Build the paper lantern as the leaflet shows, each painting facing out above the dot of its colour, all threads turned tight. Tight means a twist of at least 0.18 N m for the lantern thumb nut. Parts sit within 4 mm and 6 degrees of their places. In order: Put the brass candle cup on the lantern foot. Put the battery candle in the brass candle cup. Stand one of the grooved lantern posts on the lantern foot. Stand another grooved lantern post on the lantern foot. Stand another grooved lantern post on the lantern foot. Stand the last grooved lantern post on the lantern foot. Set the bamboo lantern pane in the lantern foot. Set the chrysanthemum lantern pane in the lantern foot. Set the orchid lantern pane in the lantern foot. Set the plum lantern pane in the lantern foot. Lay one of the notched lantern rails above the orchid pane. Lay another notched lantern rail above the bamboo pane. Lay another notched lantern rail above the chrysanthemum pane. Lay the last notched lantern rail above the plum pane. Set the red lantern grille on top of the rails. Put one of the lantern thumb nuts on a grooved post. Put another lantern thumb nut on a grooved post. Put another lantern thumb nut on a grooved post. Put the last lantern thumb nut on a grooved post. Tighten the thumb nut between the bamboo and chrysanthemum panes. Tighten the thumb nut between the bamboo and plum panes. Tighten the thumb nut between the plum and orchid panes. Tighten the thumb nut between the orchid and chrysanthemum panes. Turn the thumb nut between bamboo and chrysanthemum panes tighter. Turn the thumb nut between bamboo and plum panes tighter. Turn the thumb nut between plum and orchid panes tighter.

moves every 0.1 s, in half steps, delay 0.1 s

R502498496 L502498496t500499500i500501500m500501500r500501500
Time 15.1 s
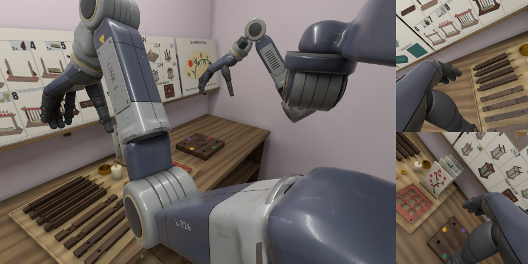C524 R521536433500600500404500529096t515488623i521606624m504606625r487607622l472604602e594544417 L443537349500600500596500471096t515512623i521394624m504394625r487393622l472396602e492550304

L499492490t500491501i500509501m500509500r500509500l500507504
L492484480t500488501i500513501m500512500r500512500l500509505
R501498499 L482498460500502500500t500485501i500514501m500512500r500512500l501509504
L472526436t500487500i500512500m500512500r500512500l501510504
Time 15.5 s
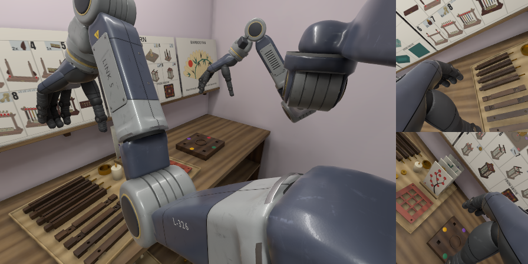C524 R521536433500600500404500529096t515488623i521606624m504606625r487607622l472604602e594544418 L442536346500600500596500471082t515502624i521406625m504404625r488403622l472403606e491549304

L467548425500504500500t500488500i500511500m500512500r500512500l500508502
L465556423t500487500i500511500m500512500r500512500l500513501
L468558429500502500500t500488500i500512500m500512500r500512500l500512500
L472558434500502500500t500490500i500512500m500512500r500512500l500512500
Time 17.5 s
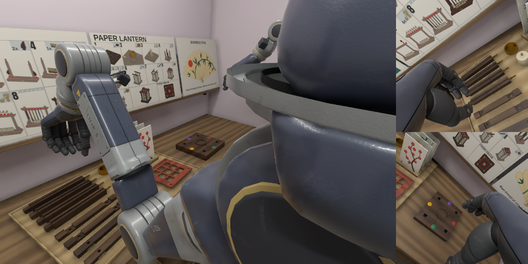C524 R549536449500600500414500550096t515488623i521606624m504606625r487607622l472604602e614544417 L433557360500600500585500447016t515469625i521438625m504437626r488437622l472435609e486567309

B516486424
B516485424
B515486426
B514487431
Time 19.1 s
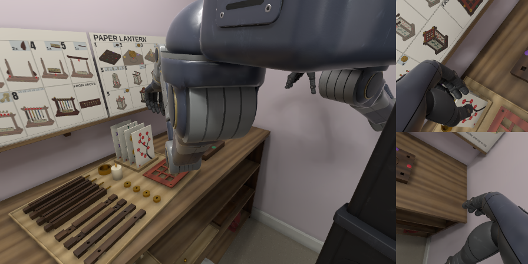C524 R613536459500600500446500584096t515488623i521606624m504606625r487607622l472604602e658544400 L469557433500600499551500414016t515469625i521438625m504437626r488437622l472435609e494567366

R499482496e500484500 L499482496e500484500
R499478496e500480500 L499478496e500480500
R499486496 L499486496e500486500
hold
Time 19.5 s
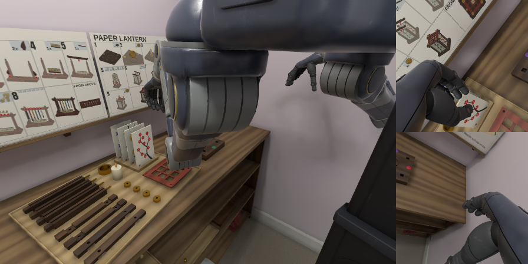C524 R613533459500600500446500584096t515488623i521606624m504606625r487607622l472604602e659541400 L469553433500600500551500414016t515469625i521438625m504437626r488437622l472435609e494564366

hold
hold
hold
L485500484
L469502469
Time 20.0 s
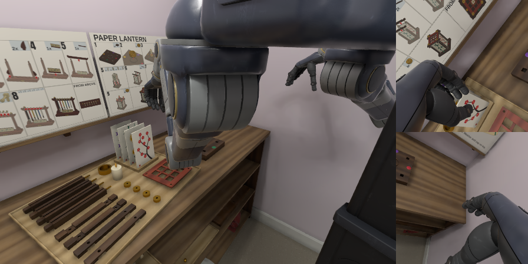C524 R613533459500600500446500584096t515488623i521606624m504606625r487607622l472604602e658541400 L468553432500600500551500414016t515469625i521438625m504437626r488437622l472435609e494564366

L451518453
L438534441
L433542436
R500498497 L435544435
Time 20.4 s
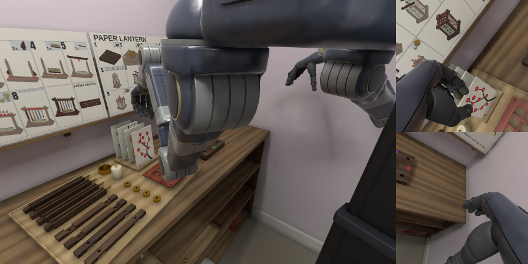C524 R613533459500600500446500584096t515488623i521606624m504606625r487607622l472604602e658541400 L457559423500600500551500414016t515469625i521438625m504437626r488437622l472435609e491568360

L436548436
L436550439
L438552441
L439554442
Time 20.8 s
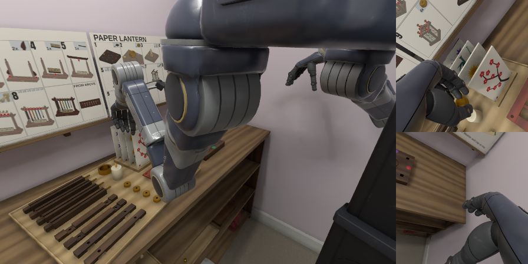C524 R613533459500600500446500584096t515488623i521606624m504606625r487607622l472604602e658541400 L443569410500600500551500414016t515469625i521438625m504437626r488437622l472435609e489574350

L442554442
L446550447
L458538457
L470526470
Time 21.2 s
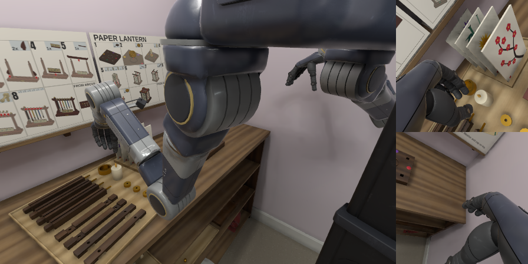C524 R613533459500600500446500584096t515488623i521606624m504606625r487607622l472604602e658541400 L431581398500600500551500414016t515469625i521438625m504437626r488437622l472435609e490578341

L484514482
hold
hold
hold
hold
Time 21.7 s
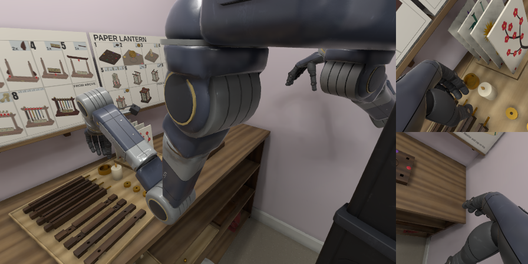C524 R613533459500600500446500584096t515488623i521606624m504606625r487607622l472604602e658541400 L428583395500600500551500414016t515469625i521438625m504437626r488437622l472435609e490579339

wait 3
Lt500501500i500498501
Lt500510502i501487503m500493502r500505497l500501500
Lt499525502i502472502m500479503r501518484l504512494
Lt500533500i502467499m501465501r502524465l507523479
Lt500532497i502471496m502466498r503517456l506524461
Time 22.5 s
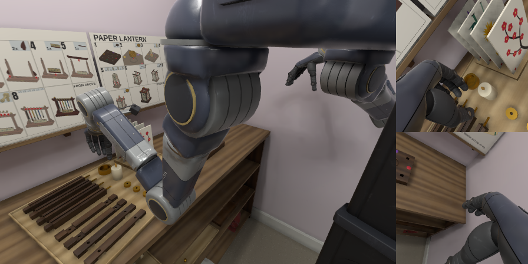C524 R613533459500600500446500584096t515488623i521606624m504606625r487607622l472604602e658541400 L428583395500600499551500414039t515480627i522423628m504429628r487445616l473439608e490579339

Lt501521496m502477496r501502466l503511462
Lm501490498r500497482
Ll500500492
Ll500500498
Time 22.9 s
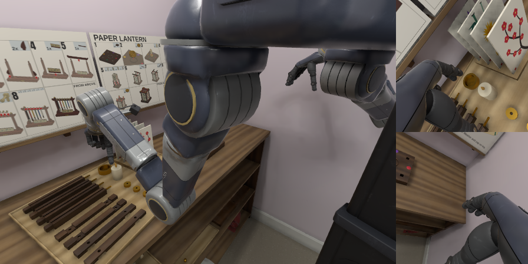C524 R613533459500600500446500584096t515488623i521606624m504606625r487607622l472604602e658541400 L428583395500600499551500414096t515511623i524395624m506394625r490459570l479461565e490579339

L507500496t500487501i500508501m500509500r500501498l500500496
L523504495t500483502i500511501m500512500
L520520507t500485501i500513501m500511500r500500499
L493542525t500488500i500511500m500511500
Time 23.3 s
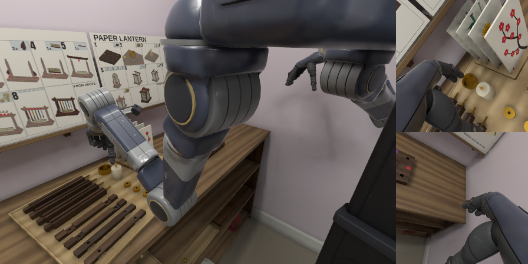C524 R613533459500600500446500584096t515488623i521606624m504606625r487607622l472604602e658541400 L430584395500600500551500414084t515501625i524402626m506402626r490460566l478461560e491580338

L463550539501502499500t500489500i500511500m500512500
L440542547t500487500i500510500m500512500
L431538547t500489500i500511500m500512500
L434540544t500491500i500512500m500512500
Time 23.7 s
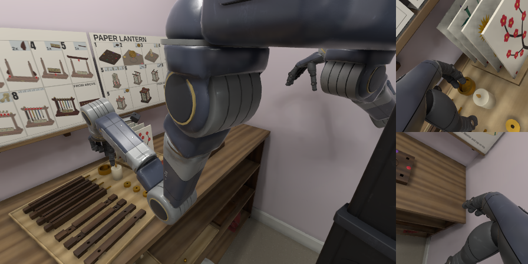C524 R613533459500600500446500584096t515488623i521606624m504606625r487607622l472604602e658541400 L424593403501600500550499414055t515486625i524417626m506416626r490460566l478461559e489579340

L452542530t500491500i500512500m500513500
L477542513t500490500i500513500m500513500
L493532501t500491500i500507500m500506500
Lt500496499i500506499m500505499
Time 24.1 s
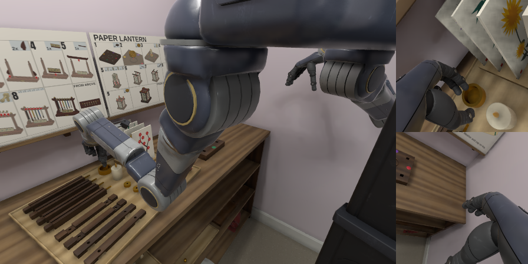C524 R613533459500600500446500584096t515488623i521606624m504606625r487607622l472604602e658541400 L414602410501600500550499413027t515474625i524432626m506432626r490460566l478461559e484575344

L500502497t500498499
Lt500493497i499506498m500506498r500500498l500500499
Lt500498500i500501500m500501500r500500499l501500500
L499506499t500493498i499503499m500503499r500500498l501500499
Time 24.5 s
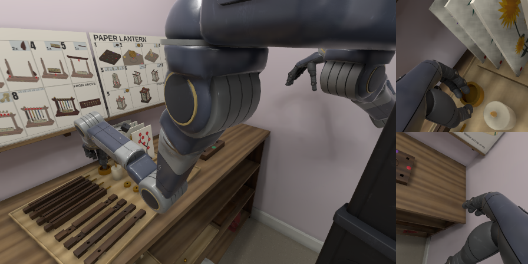C524 R613533459500600500446500584096t515488623i521606624m504606625r487607622l472604602e658541400 L414605410500600500550500414015t515468623i524438625m506438625r490460566l478461559e484576343

L500518500t501488497i499505499m500505498r500500497l501500497
L501528499t500502500i500499500m500500501r500500501l500500501
L501530499t499507503i501496502m500497502
L500528497l500500502
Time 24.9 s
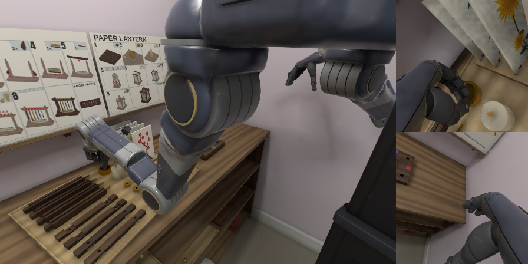C524 R613533459500600500446500584096t515488623i521606624m504606625r487607622l472604602e658541400 L414608411500600500550500414002t516459621i523442624m506442624r490460564l479461557e485576343

L500524497
L500514497t500501500
hold
L499500499
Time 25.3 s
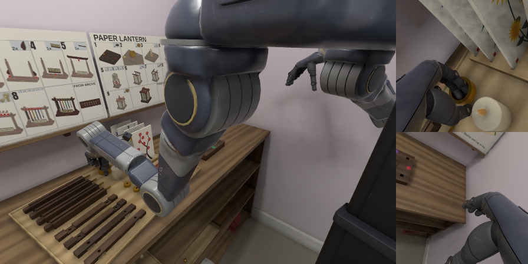C524 R613533459500600500446500584096t515488623i521606624m504606625r487607622l472604602e658541400 L414613411500600500550500414015t515468625i524438626m506438625r490460566l479461560e486577342

Li500500499
hold
Lt500495500i500506500m500505500
Li500504500
Lt500495500i500505500m500505500
Lt501500500i500506500m500505500
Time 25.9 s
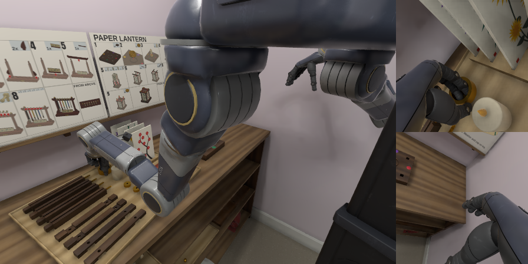C524 R613533459500600500446500584096t515488623i521606624m504606625r487607622l472604602e658541400 L414613411500600500550500414009t515466625i524442626m506442626r490460566l479461560e486577342

L500500497t500501500i500501500m500503500
Lt501492497i499502498m500503498
Lt501484495i499503498m500504497r500500497l500500498
Lt502480493i499506497m500506496l501500497
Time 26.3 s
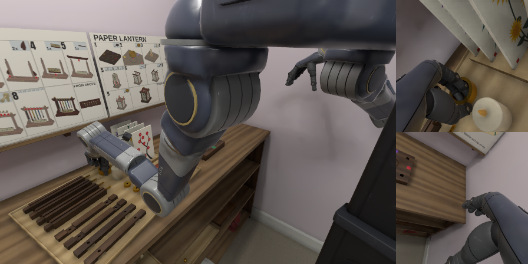C524 R613533459500600500446500584096t515488623i521606624m504606625r487607622l472604602e658541400 L414613411500600500550500414007t515466625i524444625m506445626r490460566l479461560e486577342

L500488497t501482494m499507497r500500497
L499472499t501484494i498507497m499508496r500500497l501499497
L499454499r500500497
L500442497r500500497l500500498
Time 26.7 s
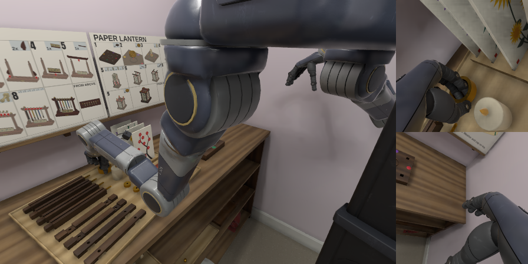C524 R613533459500600500446500584096t515488623i521606624m504606625r487607622l472604602e658541400 L414611411500600500550500414004t515462624i523444625m506444625r490460562l479461556e486577342

L500444497r500500497l500500498
L500456500
L500472500r500499498l500499498
L500488497
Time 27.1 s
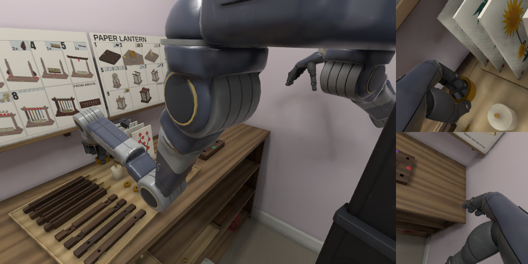C524 R613533459500600500446500584096t515488623i521606624m504606625r487607622l472604602e658541400 L414600411500600500550500414003t515462624i523443625m506444625r490460559l479460553e484575344

hold
Lt501486495r499499499l500499499
hold
L509490492
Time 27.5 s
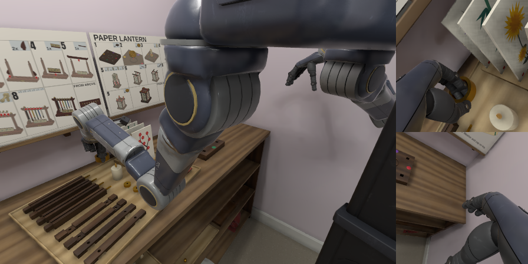C524 R613533459500600500446500584096t515488623i521606624m504606625r487607622l472604602e658541400 L414598410500600500550500414003t515462624i523443625m506444625r490459557l478459552e483575345

L525474480500504500500i500507498r500499499
L543456466500508500500
L556442457500510500500
L562434452500510500500
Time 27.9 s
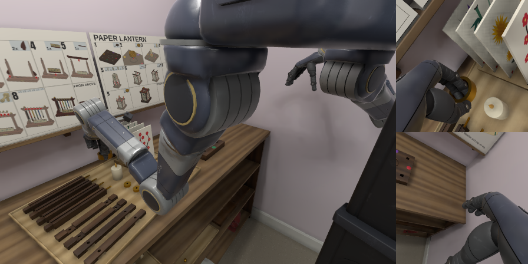C524 R613533459500600500446500584096t515488623i521606624m504606625r487607622l472604602e658541400 L421591406500600500547500412003t515462624i524444625m506444625r490458556l478459551e485576343

L566432451500510500500
L571436459499512499500
L578442475499516499500
L582462504499516499500
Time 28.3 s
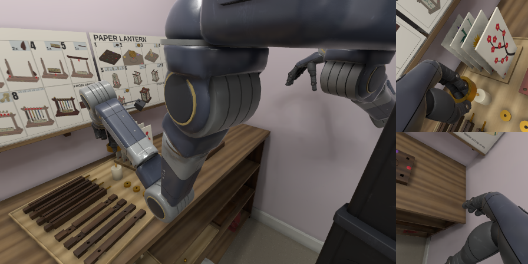C524 R613533459500600500446500584096t515488623i521606624m504606625r487607622l472604602e658541400 L438576396499600501538501407003t515462624i524444625m506444625r490458556l478459551e489579340

L582486536499516499500
L577506560500516497500
L570516571500514497500e523500514
L568520574500514500500
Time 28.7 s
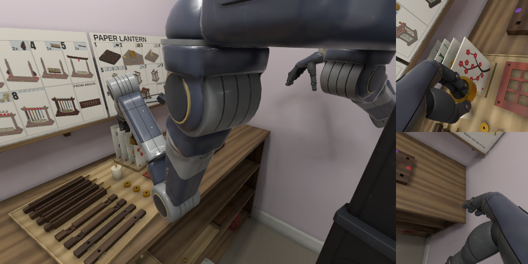C524 R613533459500600500446500584096t515488623i521606624m504606625r487607622l472604602e658541400 L453575406500600500528500404003t515462624i524444625m506444625r490458556l478459551e492579340

L566520575500514500500
L566522575501514499500
L566522575503514500500
L565524574503514500500
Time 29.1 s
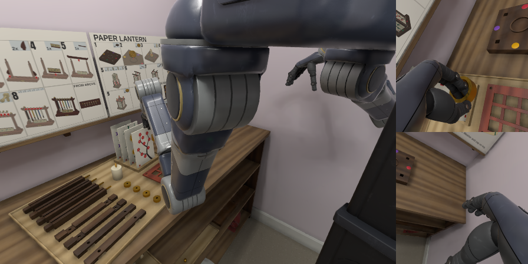C524 R613533459500600500446500584096t515488623i521606624m504606625r487607622l472604602e658541400 L468580423500600500518500402003t515462624i524444625m506444625r490458556l478459551e496578344

L565526574500516500500
L565526574500520500500
L563528572503522500500
L565530571503522500500
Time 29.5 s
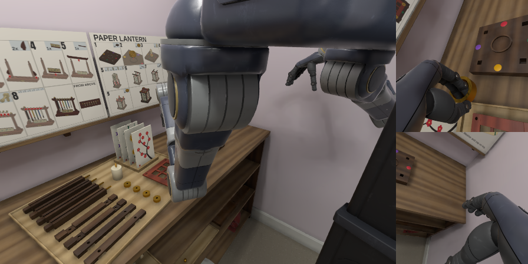C524 R613533459500600500446500584096t515488623i521606624m504606625r487607622l472604602e658541400 L482586440500600499504499400003t515462624i524444625m506444625r490458556l478459551e498576350

L563530572503520500500
L565528574501520499500
L565528574501522499500
L561532569503522500500
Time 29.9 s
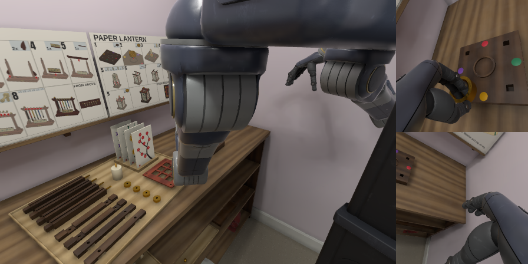C524 R613533459500600500446500584096t515488623i521606624m504606625r487607622l472604602e658541400 L497593456500600499488499401003t515462624i524444625m506444625r490458556l478459551e499571358

L557536565503520500500
L542538549503514500500
L522540524503508500500
L505532506
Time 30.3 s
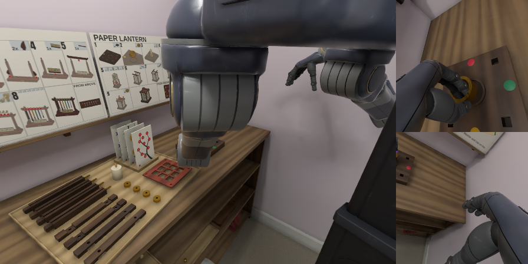C524 R613533459500600500446500584096t515488623i521606624m504606625r487607622l472604602e658541400 L508602469499600499475499403003t515462624i524444625m506444625r490458556l478459551e502563367

L500514500
hold
hold
hold
L497498494509500495500
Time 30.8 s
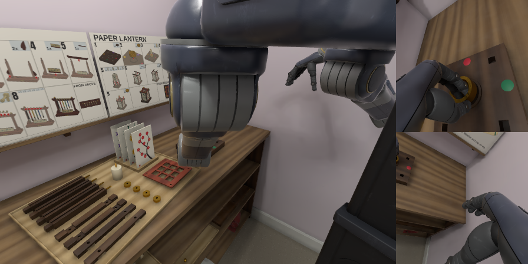C524 R613533459500600500446500584096t515488623i521606624m504606625r487607622l472604602e658541400 L508605469499600500475500403003t515462624i524444625m506444625r490458556l478459551e502563368

L495500491513500491500
L496504493510500493500
L499504496
L500506497t500486495m499509495r500499499
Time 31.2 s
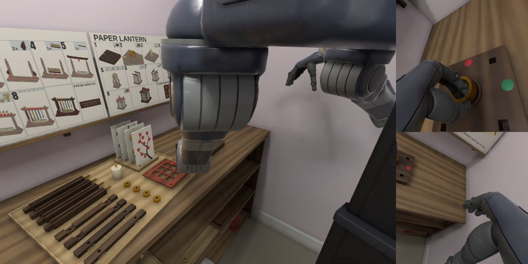C524 R613533459500600500446500584096t515488623i521606624m504606625r487607622l472604602e658541400 L508606469503600506475507403003t515462624i524444625m506444625r490458556l478459551e502566364

L500508497
L500508497
L500504497
hold
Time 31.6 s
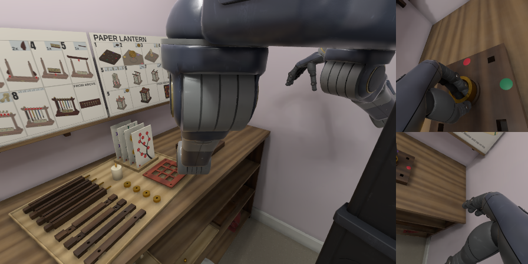C524 R613533459500600500446500584096t515488623i521606624m504606625r487607622l472604602e658541400 L508608469504600507475507404003t515463624i524444625m506444624r490457556l478459551e502567364

hold
hold
Lt500489496i499504498m500506497
Lt500496499i500501499m500502499
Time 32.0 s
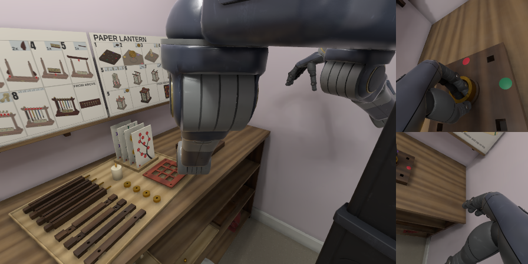C524 R613533459500600500446500584096t515488623i521606624m504606625r487607622l472604602e658541400 L508608469504600507475507404003t515463624i524444625m506444625r490457556l478459551e502567364

Lt500501500i500499500m500499500
Lt500502500i500498500m500498500
Lt500503500i500497500m500497500
Lt500504500i500496500m500496500
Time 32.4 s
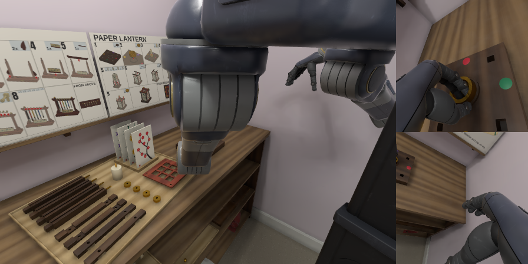C524 R613533459500600500446500584096t515488623i521606624m504606625r487607622l472604602e658541400 L508608469504600507475507403008t514465624i523442625m506442625r490457556l478459551e502567364

Lt500512500i500487501m500488500r500502504l500501502
Lt500518500i500482501m500482500l500502505
Lr500502507l500501504
Li500492500m500489501
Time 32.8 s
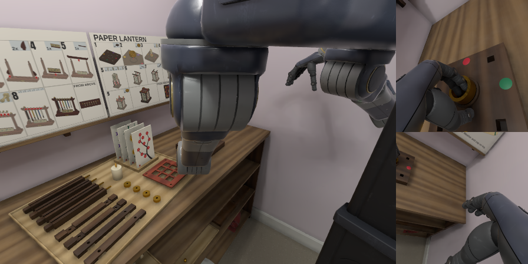C524 R613533459500600500446500584096t515488623i521606624m504606625r487607622l472604602e658541400 L508608469504600507475508404037t514479624i523427626m506429625r490459559l478460555e502567364

Lm500493501r500500504l501500502
Lt501501500m500494500r500500502
Lm500495500r500500502l500500502
Lr500500502l500500502
Lm500496501
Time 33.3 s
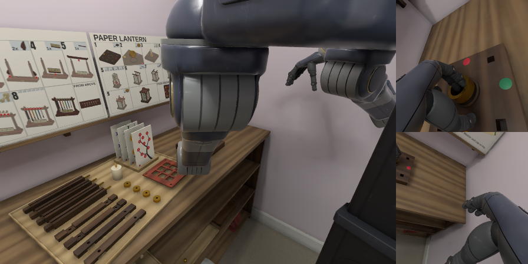C524 R613533459500600500446500584096t515488623i521606624m504606625r487607622l472604602e658541400 L508607469504600507475508404048t515485624i523422626m506422625r490460565l478460558e502567364

hold
L499496499
L496476496499498499500l500501501
L489450491499496499500m499498501
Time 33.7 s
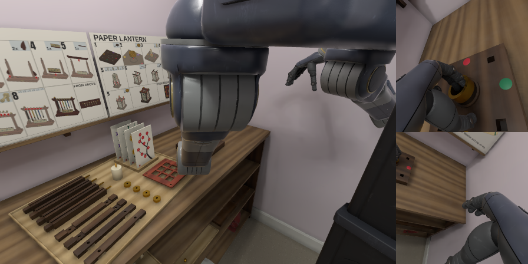C524 R613533459500600500446500584096t515488623i521606624m504606625r487607622l472604602e658541400 L508607468504600507475507403049t515485624i523422626m507420625r490460566l478460559e502567364

L469432475500488500500m499500501
L447428454499478501500m500503500
L432434443497472500500
L428440442497472500500m500503499
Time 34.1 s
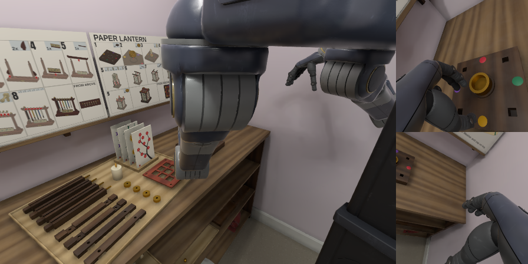C524 R613533459500600500446500584096t515488623i521606624m504606625r487607622l472604602e658541400 L500593462503600507487507401048t515484624i523422626m506420626r490460566l478461560e500569361

L428444442497472500500
L426444440496470498500
L426442440496470498500e492502497
L425444439497470500500e493498501
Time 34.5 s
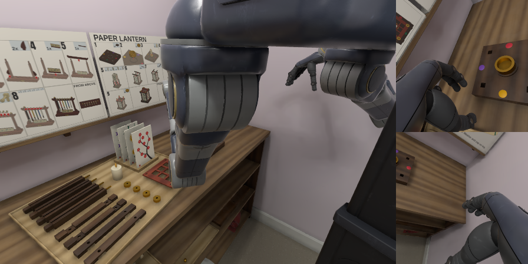C524 R613533459500600500446500584096t515488623i521606624m504606625r487607622l472604602e658541400 L482579448502600506511505401047t515484624i523422626m506422625r490460566l478461560e497572357

L424448437497468500500
L421456437496468501500
L418466434496468501500
L417476433496466498500
